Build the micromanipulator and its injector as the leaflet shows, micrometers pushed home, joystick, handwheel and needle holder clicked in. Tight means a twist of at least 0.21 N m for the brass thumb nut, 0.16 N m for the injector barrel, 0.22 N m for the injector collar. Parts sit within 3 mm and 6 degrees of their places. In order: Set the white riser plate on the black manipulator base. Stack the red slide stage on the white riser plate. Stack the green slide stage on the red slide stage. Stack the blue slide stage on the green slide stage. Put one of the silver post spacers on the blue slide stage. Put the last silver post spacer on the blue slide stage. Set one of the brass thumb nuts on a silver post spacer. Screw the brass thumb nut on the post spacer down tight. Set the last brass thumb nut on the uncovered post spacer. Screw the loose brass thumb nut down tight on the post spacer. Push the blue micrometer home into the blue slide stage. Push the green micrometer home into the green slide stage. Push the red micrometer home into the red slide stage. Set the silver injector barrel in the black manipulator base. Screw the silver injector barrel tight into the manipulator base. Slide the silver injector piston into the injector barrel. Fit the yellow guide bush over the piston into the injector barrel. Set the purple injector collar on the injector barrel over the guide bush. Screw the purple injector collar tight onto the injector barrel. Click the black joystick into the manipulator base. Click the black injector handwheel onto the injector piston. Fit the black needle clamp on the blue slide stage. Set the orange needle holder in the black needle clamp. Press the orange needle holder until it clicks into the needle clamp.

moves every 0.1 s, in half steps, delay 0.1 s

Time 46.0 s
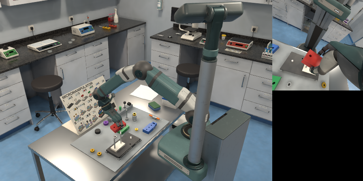C529 R469729555509598519572507431030t514516624i515576626m506545562e505624529

R494516482479474498500
R498516495
R502512501
R502508501500500500500
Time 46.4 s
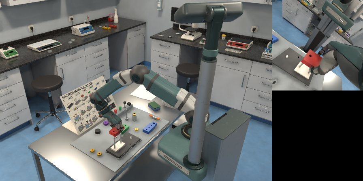C529 R468733552509599511580500439030t514516624i515576626m506545562e503628529

R500504500
hold
hold
hold
R500506500503506497500
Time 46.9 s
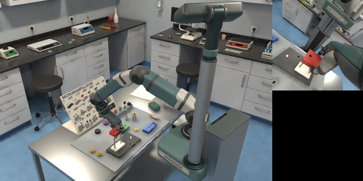C529 R468733552509599511580500440030t514516624i515576626m506545562e502628529

R500516500505510493500
R500518500505508493500
R500514500
R500510500
